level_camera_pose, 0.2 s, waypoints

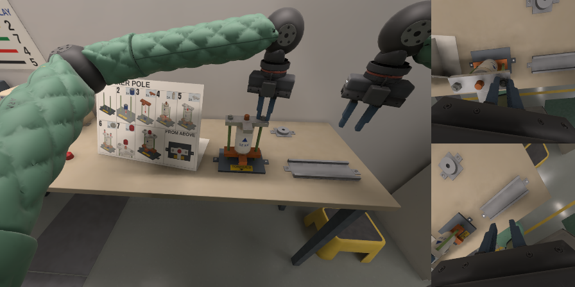R 368 242 367, 0 100 0, 87 0 -49, 27. L 146 249 428, 0 100 0, 92 0 -39, 16. Camera 454, 0 64 76, 100 0 0
R592560342500600500587500451027 L536562357500600500592500461016

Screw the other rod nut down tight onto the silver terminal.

R592561342 L536562357499600500592501460027
